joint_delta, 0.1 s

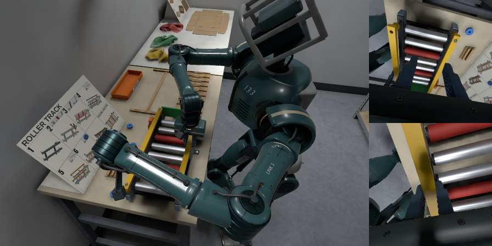R joints 93 2 -91 104 -87 89 25, 315 76 134, 0 -1 -100, 98 -22 1, 19. L joints 110 57 -97 84 120 -96 108, 477 292 263, -8 -34 -94, 98 -22 0, 45. Torso joints 379. Base. Camera 338 681 843, 0 -71 -70, -100 0 0

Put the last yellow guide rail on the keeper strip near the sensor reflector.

R484499481500480485501490 B500500500
